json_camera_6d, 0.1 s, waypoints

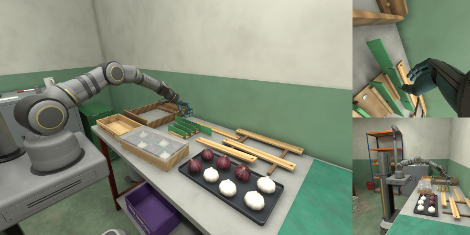R 66 -11 973, 38 93 -1, 73 -29 62, 19, tips 13 24 104, 18 55 105, 4 55 105. Base. Camera 1204, -4 -92 -38
{"arm": {"position": [0.066, -0.011, 0.973], "rotation": [-0.569, 0.238, 0.787, 0.730, -0.294, 0.617], "gripper": 0.019, "thumb": [0.013, 0.024, 0.104], "index": [0.018, 0.055, 0.105], "middle": [0.004, 0.055, 0.105]}, "base": [0.000, 0.000, 0.000]}

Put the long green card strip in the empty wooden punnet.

{"arm": {"position": [0.072, 0.009, 0.976], "rotation": [-0.564, 0.240, 0.790, 0.733, -0.295, 0.613], "gripper": 0.021, "thumb": [0.013, 0.022, 0.105], "index": [0.018, 0.056, 0.106], "middle": [0.004, 0.056, 0.105]}, "base": [0.000, 0.000, 0.000]}
